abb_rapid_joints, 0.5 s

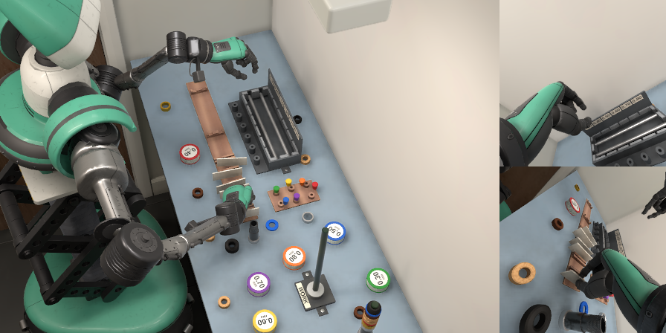R joints 73 102 -105 123 128 -19 -99, 353 -317 36, 36 -1 -93, 32 94 11, 0, tips 16 39 124, 17 52 125, 6 46 63, -10 43 56, -22 42 51. L joints 30 -5 -39 118 -18 -82 26, 514 -54 242, 44 -10 -89, -88 17 -45, 7, tips 15 -31 125, 15 -63 126, 6 -43 74, -10 -40 66, -21 -39 60. Torso joints 242. Base. Camera -88 -1178 1540, 28 52 -80, 88 -48 0
T_ROB_R: MoveAbsJ [73.5,101.7,-105.4,123.3,128.4,-19.0,-99.5], vmax, fine, tool0;
T_ROB_R: g_MoveTo 0.0;
T_ROB_R: Set_thumb [15.5,39.4,123.5];
T_ROB_R: Set_index [17.1,52.4,125.0];
T_ROB_R: Set_middle [6.4,45.5,62.7];
T_ROB_R: Set_ring [-10.3,42.8,55.7];
T_ROB_R: Set_little [-21.9,41.6,50.7];
T_ROB_L: MoveAbsJ [30.3,-5.0,-39.1,118.2,-18.4,-82.3,25.8], vmax, fine, tool0;
T_ROB_L: g_MoveTo 7.4;
T_ROB_L: Set_thumb [15.2,-30.7,124.5];
T_ROB_L: Set_index [15.3,-63.0,125.5];
T_ROB_L: Set_middle [6.5,-43.2,73.7];
T_ROB_L: Set_ring [-9.7,-40.0,66.0];
T_ROB_L: Set_little [-20.9,-39.2,59.7];
Set_torso [242.4];
Set_base [0.0,0.0,0.0];

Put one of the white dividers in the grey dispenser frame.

T_ROB_R: MoveAbsJ [72.2,105.2,-96.2,128.2,120.9,-24.2,-86.9], vmax, fine, tool0;
T_ROB_R: Set_thumb [16.8,49.2,119.9];
T_ROB_R: Set_index [18.3,42.2,121.0];
T_ROB_R: Set_middle [6.4,45.5,62.5];
T_ROB_R: Set_ring [-10.5,43.1,55.6];
T_ROB_R: Set_little [-21.5,41.6,50.5];
T_ROB_L: MoveAbsJ [32.0,-1.7,-40.0,120.1,-16.1,-84.0,28.1], vmax, fine, tool0;
T_ROB_L: g_MoveTo 7.2;
T_ROB_L: Set_thumb [15.4,-30.5,124.5];
T_ROB_L: Set_index [15.0,-63.2,125.3];
T_ROB_L: Set_middle [6.4,-43.3,73.9];
T_ROB_L: Set_ring [-9.8,-40.1,66.0];
T_ROB_L: Set_little [-20.9,-38.7,60.0];
